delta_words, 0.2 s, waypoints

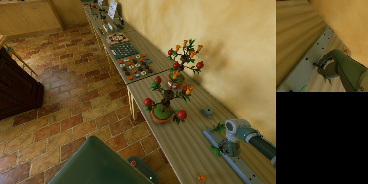R 519 711 105, -17 98 11, 45 18 -88, 3, tips 15 36 124, 24 55 126, 7 54 125, -10 41 58, -21 40 52. Base. Camera 1595, 0 79 61, 100 0 0

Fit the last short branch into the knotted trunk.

R away 2 tipaway 0 close 3t501515495i498490496m499493496r499501499l500500500 B501500500
